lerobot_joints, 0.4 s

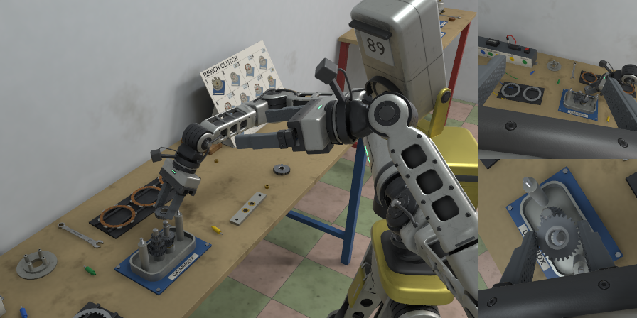R joints 78 25 -79 79 -109 62 14, 597 -40 154, 40 35 -85, 64 -76 0, 46. L joints 32 105 30 127 -73 62 27, 344 260 570, 90 -31 -29, -36 -93 -11, 110. Torso joints 470. Base. Camera 319 958 956, 7 -84 -54, -100 -8 -1
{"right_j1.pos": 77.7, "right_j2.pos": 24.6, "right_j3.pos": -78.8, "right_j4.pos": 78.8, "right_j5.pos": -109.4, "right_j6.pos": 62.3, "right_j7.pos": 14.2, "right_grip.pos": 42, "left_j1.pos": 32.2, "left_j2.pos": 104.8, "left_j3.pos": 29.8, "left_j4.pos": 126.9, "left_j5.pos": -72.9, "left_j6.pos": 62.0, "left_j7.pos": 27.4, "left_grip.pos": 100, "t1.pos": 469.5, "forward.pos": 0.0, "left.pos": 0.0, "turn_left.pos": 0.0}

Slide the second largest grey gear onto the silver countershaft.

{"right_j1.pos": 75.7, "right_j2.pos": 24.5, "right_j3.pos": -79.7, "right_j4.pos": 78.2, "right_j5.pos": -111.1, "right_j6.pos": 60.2, "right_j7.pos": 14.8, "right_grip.pos": 33, "left_j1.pos": 32.3, "left_j2.pos": 104.8, "left_j3.pos": 29.8, "left_j4.pos": 126.9, "left_j5.pos": -72.9, "left_j6.pos": 62.1, "left_j7.pos": 27.5, "left_grip.pos": 100, "t1.pos": 469.6, "forward.pos": 0.1, "left.pos": 0.0, "turn_left.pos": 0.0}
